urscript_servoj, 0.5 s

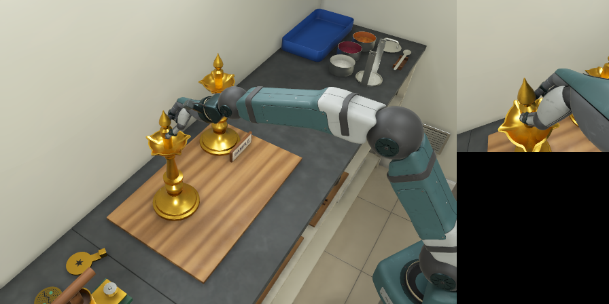R joints 59 29 80 18 57, 466 -608 321, 66 -13 -74, -19 -98 0, 14, tips 15 26 124, 15 65 126, 6 45 62. Torso joints 638. Base. Camera 685 193 1045, -32 -63 -71, -89 45 0
servoj([1.0328, 0.5031, 1.3879, 0.3090, 0.9906])
rq_move(218)
set_thumb([0.015, 0.026, 0.124])
set_index([0.015, 0.065, 0.126])
set_middle([0.006, 0.045, 0.062])
set_torso([0.638])
set_base([0.000, 0.000, 0.0000])

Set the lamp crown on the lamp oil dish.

servoj([1.0433, 0.4509, 1.5060, 0.1702, 1.0801])
rq_move(195)
set_thumb([0.014, 0.019, 0.125])
set_index([0.015, 0.072, 0.126])
set_middle([0.006, 0.045, 0.063])
set_base([0.000, 0.000, -0.0002])
